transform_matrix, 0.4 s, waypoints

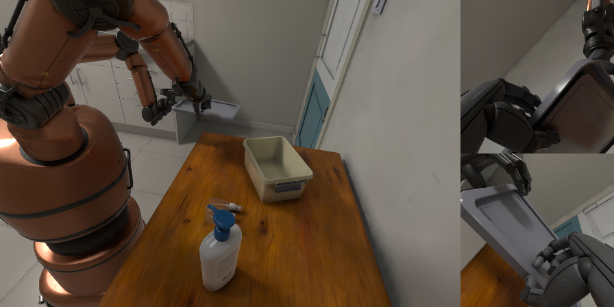R 465 -144 175, 11 11 -99, 78 60 16, 5, tips 14 25 91, 16 49 93, 5 38 53, -8 35 47. L 467 -23 185, 61 -79 1, 1 0 -100, 29, tips 12 -17 105, 18 -59 105, 3 -58 105, -12 -60 102. Camera 130 -797 537, 48 65 -59, 83 -55 6
right matrix: -0.615 0.781 0.113 0.465 0.789 0.604 0.114 -0.144 0.021 0.159 -0.987 0.175; gripper: 0.005; thumb: 0.014 0.025 0.091; index: 0.016 0.049 0.093; middle: 0.005 0.038 0.053; ring: -0.008 0.035 0.047
left matrix: -0.790 0.005 0.613 0.467 -0.613 -0.004 -0.790 -0.023 -0.001 -1.000 0.007 0.185; gripper: 0.029; thumb: 0.012 -0.017 0.105; index: 0.018 -0.059 0.105; middle: 0.003 -0.058 0.105; ring: -0.012 -0.060 0.102

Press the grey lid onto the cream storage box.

right matrix: -0.617 0.779 0.114 0.473 0.787 0.606 0.114 -0.159 0.020 0.161 -0.987 0.179; gripper: 0.000; thumb: 0.016 0.041 0.082; index: 0.019 0.034 0.082; middle: 0.005 0.038 0.052
left matrix: -0.788 -0.002 0.615 0.457 -0.615 -0.011 -0.788 -0.011 0.008 -1.000 0.007 0.185; index: 0.017 -0.059 0.105; middle: 0.003 -0.059 0.105; ring: -0.011 -0.060 0.102
